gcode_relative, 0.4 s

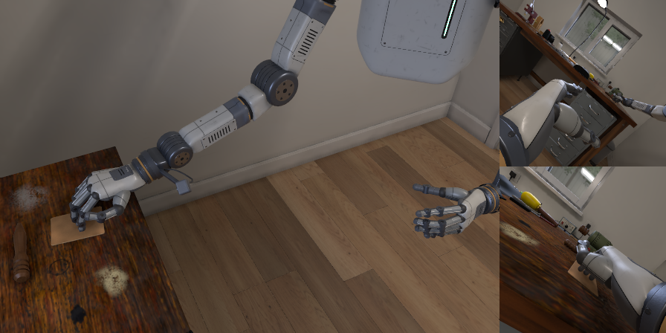R 535 -532 852, 47 -37 -80, 63 -48 60, 0, tips 54 89 71, 21 68 126, 4 68 126, -13 62 121, -27 70 109. L 251 82 848, 9 -99 -8, -97 -7 -22, 96, tips 15 12 123, 21 -106 124, 4 -106 125, -13 -107 122, -28 -104 102. Camera 1001 -31 1538, -71 -25 -66, -33 94 -1

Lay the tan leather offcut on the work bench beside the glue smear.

T1 G91 G1 X37.8 Y40.1 Z-0.1 A0.0 B0.0 C5.9 S0.0
T2 G91 G1 X0.0 Y0.1 Z0.0
